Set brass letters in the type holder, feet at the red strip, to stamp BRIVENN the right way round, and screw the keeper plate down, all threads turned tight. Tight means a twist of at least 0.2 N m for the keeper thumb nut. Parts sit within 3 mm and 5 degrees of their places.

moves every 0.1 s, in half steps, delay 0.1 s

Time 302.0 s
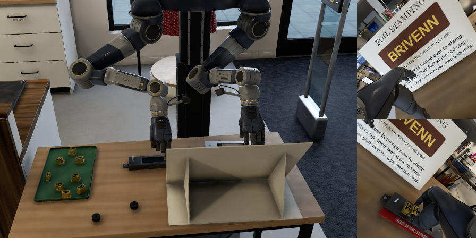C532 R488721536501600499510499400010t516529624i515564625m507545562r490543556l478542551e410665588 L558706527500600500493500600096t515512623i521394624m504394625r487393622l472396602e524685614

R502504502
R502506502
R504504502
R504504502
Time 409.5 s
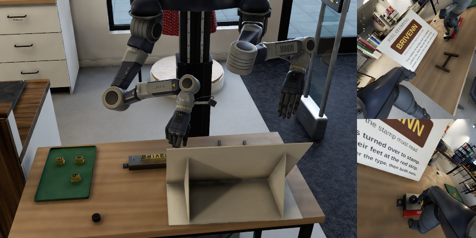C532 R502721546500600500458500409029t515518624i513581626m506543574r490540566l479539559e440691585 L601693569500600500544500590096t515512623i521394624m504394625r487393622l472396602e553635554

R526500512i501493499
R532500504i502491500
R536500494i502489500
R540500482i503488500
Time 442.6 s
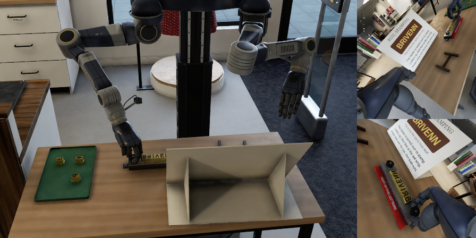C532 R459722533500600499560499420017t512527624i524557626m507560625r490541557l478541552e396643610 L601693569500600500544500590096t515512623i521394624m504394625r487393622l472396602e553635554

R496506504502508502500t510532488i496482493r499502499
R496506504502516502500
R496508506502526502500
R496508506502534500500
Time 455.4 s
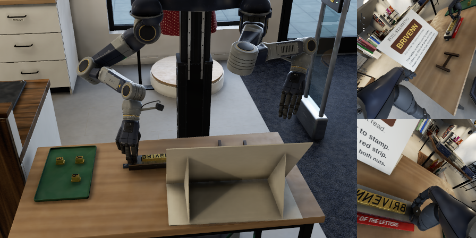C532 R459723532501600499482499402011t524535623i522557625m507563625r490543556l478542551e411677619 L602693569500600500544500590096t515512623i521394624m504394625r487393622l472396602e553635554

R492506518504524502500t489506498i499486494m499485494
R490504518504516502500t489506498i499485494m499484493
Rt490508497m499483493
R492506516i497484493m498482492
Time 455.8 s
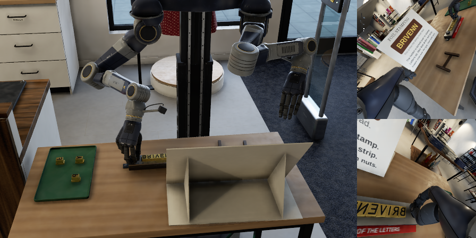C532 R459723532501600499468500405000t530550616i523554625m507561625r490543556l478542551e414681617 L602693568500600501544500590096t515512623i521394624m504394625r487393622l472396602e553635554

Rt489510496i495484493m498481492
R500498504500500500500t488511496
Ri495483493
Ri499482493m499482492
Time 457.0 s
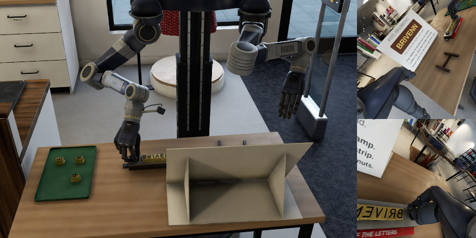C532 R457722530501600498468499405000t534547618i527548625m504551624r490543556l478542551e414681616 L601693568500600501544499590096t515512623i521394624m504394625r487393622l472396602e553635554

Rt489506496i496494498m501492496r500499501l501499501
Rt493484503i505505502m500508500r500498504l501499504
Rt492473505i505520503m500516501r500499506l500499505
Rt491472505i502521504m500517502r500499505l500499504
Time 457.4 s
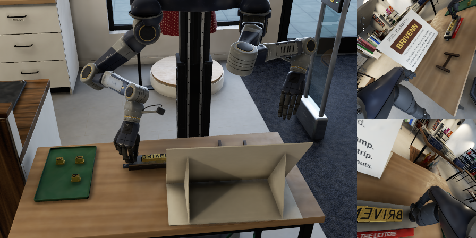C532 R457722530501600498468499405000t528550616i519551626m506551623r490542558l478541552e414681616 L601693568500600501544499590096t515512623i521394624m504394625r487393622l472396602e553635554

Rt490473506i502516501m500515502r500500502
Rt488474507i501507499m500507501r500500502l500500502
Rt487482505r500500502
Rt491494503i501500499
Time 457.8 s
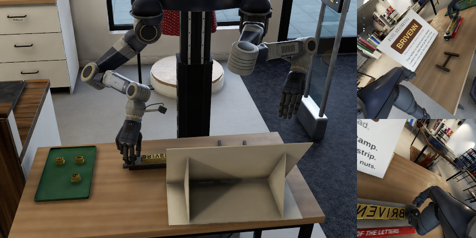C532 R458722531501600499468499405034t520522621i522571628m506570625r490541562l478540557e414681616 L602693569500600500544500590096t515512623i521394624m504394625r487393622l472396602e553635554

Rt499504501i501499499r500500502l501500501
Rt502507500
Rt503506500i500499499
Rt502504500r500499501l500499501
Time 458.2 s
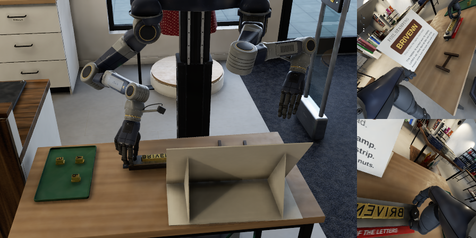C532 R458722531501600499468499405037t514519624i523571627m506570625r490541565l479540558e414681616 L601693569500600500544500590096t515512623i521394624m504394625r487393622l472396602e553635554

Rt502504500
Rt501505500i501499499
Rt501505500
Rt501506500
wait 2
R502488504t501506500
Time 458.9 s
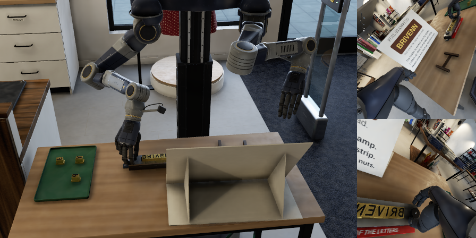C532 R458722531501600499468499405033t515522625i524569625m506570625r490540566l478539559e414681616 L601693569500600500544500590096t515512623i521394624m504394625r487393622l472396602e553635554

R502476506
R502474506t500505499
R502478504
R502488502t499499499
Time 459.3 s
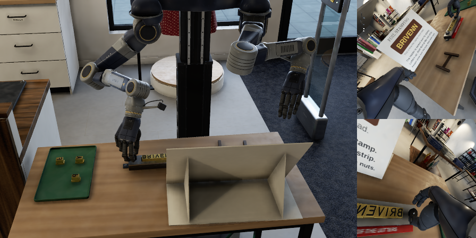C532 R458718532501600499468499405028t516527625i524569625m506570625r490540566l478539559e414681616 L601693569500600500544500590096t515512623i521394624m504394625r487393622l472396602e553635554

Rt499496500
hold
hold
hold
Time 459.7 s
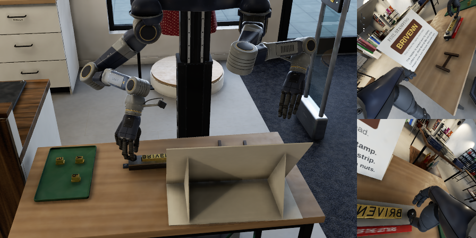C532 R458717532501600499468499405030t515525624i524569625m506570625r490540566l478539559e414681615 L601693569500600500544500590096t515512623i521394624m504394625r487393622l472396602e553635554

hold
R500498502502476500500
R500498504502452500500
R498500504500440500500e452436523
R498500504500432500500
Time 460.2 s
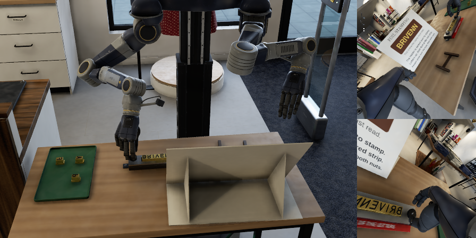C532 R459717532501600500485500401031t515524624i524569625m506570625r490540566l478539559e410676617 L601693569500600500544500590096t515512623i521394624m504394625r487393622l472396602e553635554

R498500506500430500500
R498498504500430500500
R500498504500430500500
R500500502500432500500
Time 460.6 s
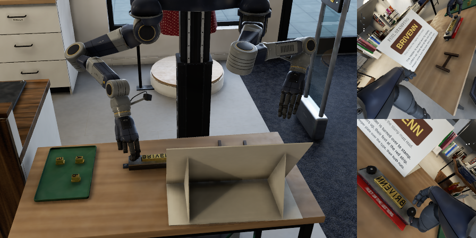C532 R458717533500600501537501407031t515524624i524569625m506570625r490540566l478539559e400658618 L601693569500600500544500590096t515512623i521394624m504394625r487393622l472396602e553635554

R500510500498446498500
R500520502498464498500
R500522504500482498500
R500520504500494500500
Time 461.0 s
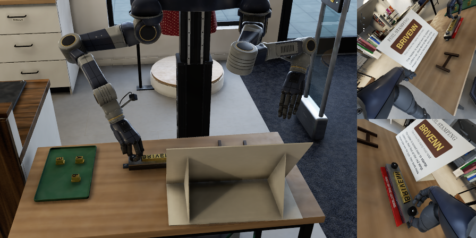C532 R458720533500600500571500429031t515524624i524569625m506570625r490540566l478539559e397650613 L601693568500600500544500590096t515512623i521394624m504394625r487393622l472396602e553635554

R502512502
hold
Ri500501500
hold
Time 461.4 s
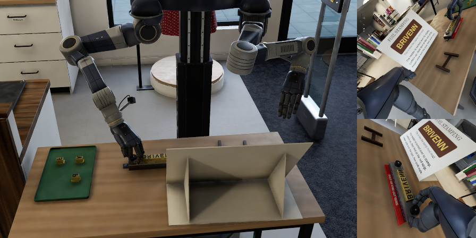C532 R458723533500600500573500431031t515524624i524569625m506570625r490540566l478539559e398651613 L601693569500600500544500590096t515512623i521394624m504394625r487393622l472396602e553635554

Rt500504500i500497500m500496500
Ri500496500
R502502500t500505500m500495500
Rt500505500i500496500m500495500
Ri500496500m500495500
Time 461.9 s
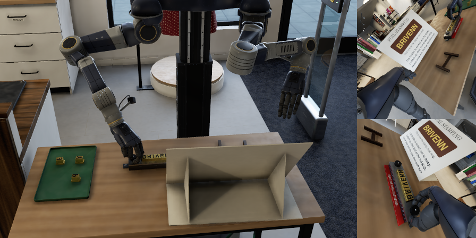C532 R458722533500600501573501431025t515525625i524566625m506565625r490540566l478539559e398651612 L601693569500600500544500590096t515512623i521394624m504394625r487393622l472396602e553635554

Rt500506500i500496500m499500500
Rt500502500i499500500m500499500
Rt501514496i499495498m500494497r500500499l501500499
Rt502525491i498489496m500488495r500500497l501500497
Rt503533486i498484494m499485493
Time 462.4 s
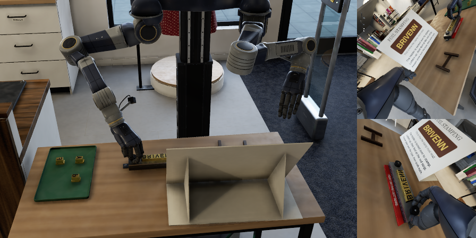C532 R458722533500600501573501431021t515528625i524564625m506563625r490540566l478539559e398651612 L601693569500600500544500590096t515512623i521394624m504394625r487393622l472396602e553635554

Rt503531487r500500497
Rt503531487i497484494m499485493r500500497l501501498
Ri497484495l501501498
Rr500500497l500501498
R502502500498502500500
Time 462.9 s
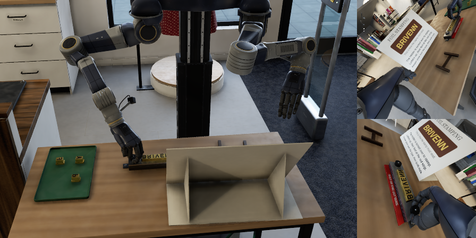C532 R458723533500600501573501431017t515531624i524563625m505562625r490540561l479540555e398651612 L601693569500600500544500590096t515512623i521394624m504394625r487393622l472396602e553635554

R502502500498510500500m500486494r500501497l500500498
R500502500500520500500
R500502500500532500500r500501498l500501498
R500502500500542502500
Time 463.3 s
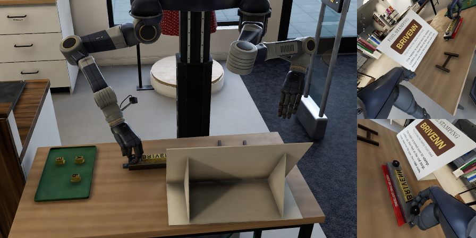C532 R458723533500600500567500426017t513530624i524562625m506562625r490541558l479540553e398652613 L601693569500600500544500590096t515512623i521394624m504394625r487393622l472396602e553635554

R500502500500546502500
R498502500500548500500t510531487i497486495r500501499l500501499
R496502500500548500500
R498502500500546502500t514531487m499485493
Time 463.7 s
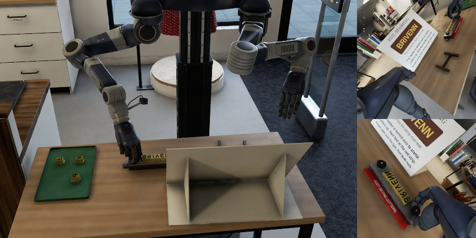C532 R458723533500600501545500411016t508530624i524560625m506562625r490541557l478541552e400658618 L602693569500600500544500590096t515512623i521394624m504394625r487393622l472396602e553635554

R496502500500540502500t516531487i497488495r499501499
R496500500500530502500
R494500500500518502500t520531487m499484493
hold
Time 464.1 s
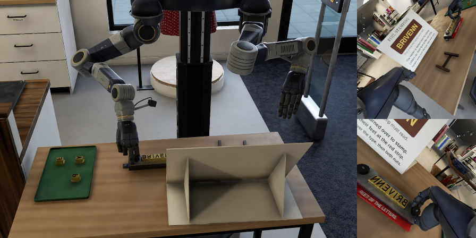C532 R459723533500600500515500401015t505531623i524559624m506563625r490543556l478542551e405670621 L602693569500600500544500590096t515512623i521394624m504394625r487393622l472396602e553635554

Rt522532487
hold
Rt516525492i498491497m499487495
R496500502t506509498i499497499m500496498
Rt500499500i500501500m500501500
Rt500498500i500502500m500502500
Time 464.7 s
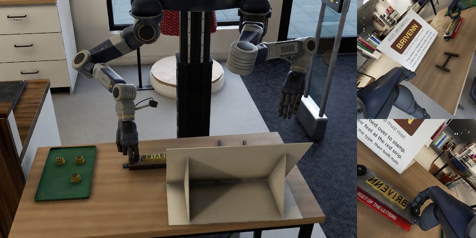C532 R458723533500600500513500401016t504531623i524560624m506563625r490543556l478542551e406670621 L602693569500600500544500590096t515512623i521394624m504394625r487393622l472396602e553635554

Rt501497500i500503500m500503500
Rt501496500i500504500m500504500
Rt506490500i500512500m500511500r500500503l501498503
Rt507492501i500513500m500512500r500499504l500499503
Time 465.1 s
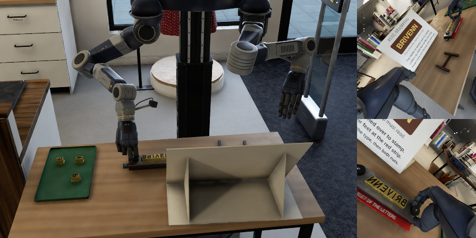C532 R458723533500600500512500401024t505527623i524564624m506567625r490543556l478542551e406671621 L601693569500600500544500590096t515512623i521394624m504394625r487393622l472396602e553635554

Rt508495502i499513501m500511501r500498507l500499504
Rt505499501i499509501r500499504l500499502
Ri499505501m500501501r500501504l501498504
Rt502501500i500497500m500495500r500500502l501499504
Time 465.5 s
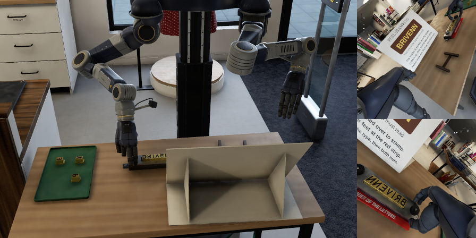C532 R457723533500600500511500401044t513520624i523578625m506579625r490541562l478540555e406671621 L601693569500600500544500590096t515512623i521394624m504394625r487393622l472396602e553635554

R502496502i501495500m500494500r500500502l501499503
R502488502t501500500i501495500
R506476502500498500500t501509499i500498500m500496499r500499501
R522466504500486500500t501500500i500499500m500499500r500499501l500500501
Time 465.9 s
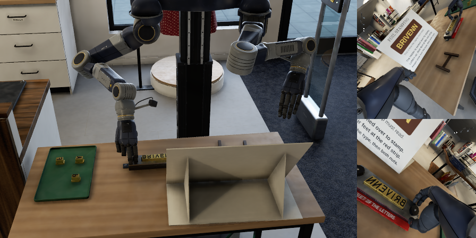C532 R458721533499600500511500401038t515521624i524574625m506574626r490541565l479539559e406670621 L601693569500600500544500590096t515512623i521394624m504394625r487393622l472396602e553635554

R542460507500472500500
R566468507500458500500t500496500r500500501e483464450
R588480509500446500500e487464434
R600490511500438500500
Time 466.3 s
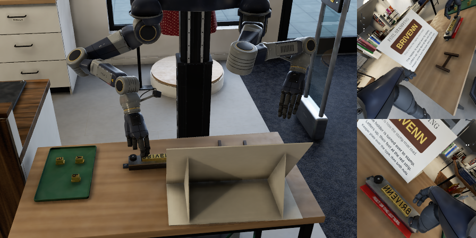C532 R469714534499600500536500407037t515521624i524573625m506573626r490540566l478539560e403664614 L601693569500600500544500590096t515512623i521394624m504394625r487393622l472396602e553635554

R604496511500434498500
R604500511500432498500
R600504509500434500500
R582518509500448500500
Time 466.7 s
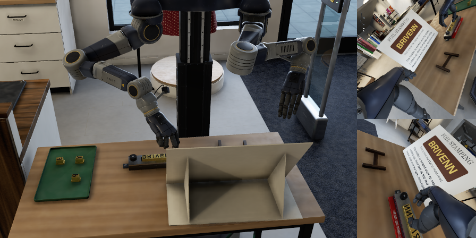C532 R492714536499600500577501436037t515521624i524573625m506573626r490540566l478539560e404658595 L601693569500600500544500590096t515512623i521394624m504394625r487393622l472396602e553635554

R560530507500462498500e529504448
R534536506500478498500e520510472
R514532504498490498500e512514490
R504522504
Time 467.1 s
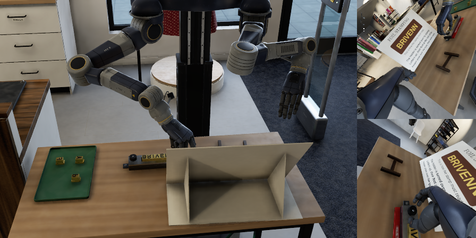C532 R503721537499600500591501458037t515521624i524573625m506573626r490540566l478539560e410658582 L602693569500600500544500590096t515512623i521394624m504394625r487393622l472396602e553635554

R500510502500500500500
hold
hold
Rt500503500i500496500m500496500
R498504502t500504500i500495500m500495500
